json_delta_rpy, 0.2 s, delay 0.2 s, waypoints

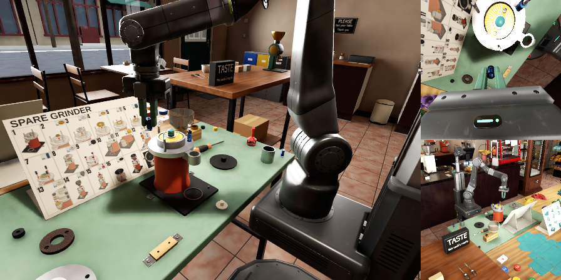R 447 253 280, 0 1 -100, -85 -53 -1, 15. Base. Camera -53 606 515, 56 -71 -43, -77 -64 5

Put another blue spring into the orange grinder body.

{"arm": {"position": {"x": -4.6, "y": -47.8, "z": -13.8}, "rotation": {"roll": -0.6, "pitch": 0.2, "yaw": -1.1}, "grip": 0.00}, "base": {"forward": -0.2, "left": -0.1, "turn_left": 0.0}}
